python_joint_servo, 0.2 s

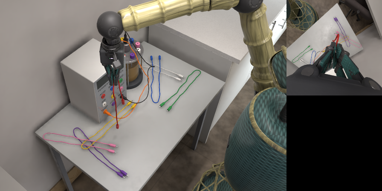R joints 157 0 37 78 -11 -82 109, 691 91 457, -1 5 -100, 95 30 0, 4. Torso joints 459. Base. Camera 357 805 1283, 19 -62 -76, -95 -31 2
arm.servo_j([2.733, 0.002, 0.649, 1.369, -0.198, -1.425, 1.895])
arm.gripper.move(0.004)
torso.move(0.459)
base.move(0.000, 0.000, 0.000)

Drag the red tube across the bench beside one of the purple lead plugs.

arm.servo_j([2.817, 0.028, 0.633, 1.483, -0.165, -1.395, 1.987])
arm.gripper.move(0.000)
